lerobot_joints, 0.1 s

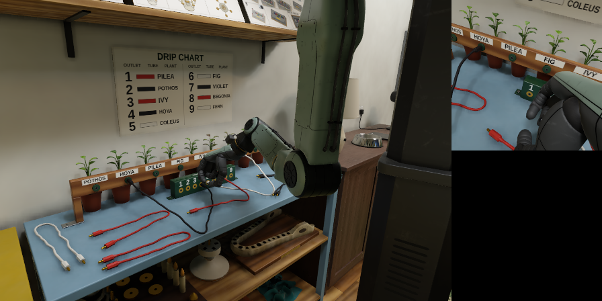R joints 40 -6 106 36 -76 -22, 478 -132 869, 8 39 -92, 98 -20 0, 10, tips 23 36 129, 23 77 131, 8 52 90, -14 48 80. Torso joints 744. Base. Camera -109 573 1263, 56 -78 -28, -81 -59 1
{"j1.pos": 40.2, "j2.pos": -6.4, "j3.pos": 106.2, "j4.pos": 36.1, "j5.pos": -75.9, "j6.pos": -22.2, "grip.pos": 8, "thumb_x.pos": 22.6, "thumb_y.pos": 35.8, "thumb_z.pos": 129.0, "index_x.pos": 23.3, "index_y.pos": 77.2, "index_z.pos": 130.8, "middle_x.pos": 8.0, "middle_y.pos": 52.2, "middle_z.pos": 89.5, "ring_x.pos": -13.5, "ring_y.pos": 48.4, "ring_z.pos": 79.8, "t1.pos": 744.0, "forward.pos": 0.0, "left.pos": 0.0, "turn_left.pos": 0.0}

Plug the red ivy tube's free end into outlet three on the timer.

{"j1.pos": 39.3, "j2.pos": -5.1, "j3.pos": 99.6, "j4.pos": 37.9, "j5.pos": -73.2, "j6.pos": -27.8, "grip.pos": 9, "thumb_x.pos": 22.5, "thumb_y.pos": 35.0, "thumb_z.pos": 129.0, "index_x.pos": 23.6, "index_y.pos": 77.7, "index_z.pos": 130.9, "middle_x.pos": 7.9, "middle_y.pos": 52.3, "middle_z.pos": 89.7, "ring_x.pos": -13.5, "ring_y.pos": 48.5, "ring_z.pos": 80.0, "t1.pos": 744.1, "forward.pos": 0.2, "left.pos": 0.0, "turn_left.pos": 0.0}
